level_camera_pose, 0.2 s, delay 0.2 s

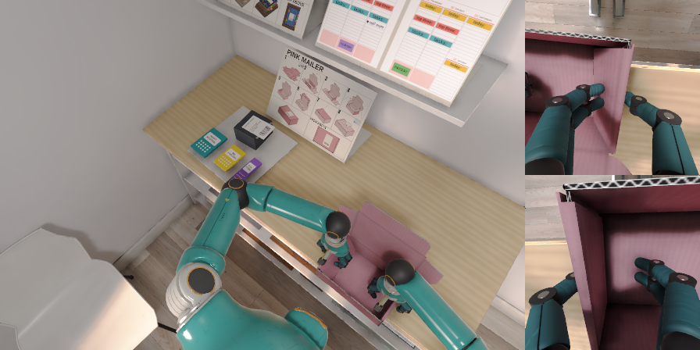R 276 1168 277, 5 100 -5, -75 7 66, 62, tips 0 -40 145, 12 39 146, -12 40 146. L 123 1135 409, 2 100 -2, -76 3 65, 24, tips 0 22 145, 12 -19 146, -12 -19 146. Base. Camera 1190, -8 84 54, 100 9 0
R569792319505600495425507566062t500500500i500500500m500500500 L531784352502600498424503565024t500500500i500500500m500500500 B500500500

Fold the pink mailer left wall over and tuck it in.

R570793318506600493425509566061i500502501m500495501 L531788352492600506425490565023t500499500i500499501m500500501
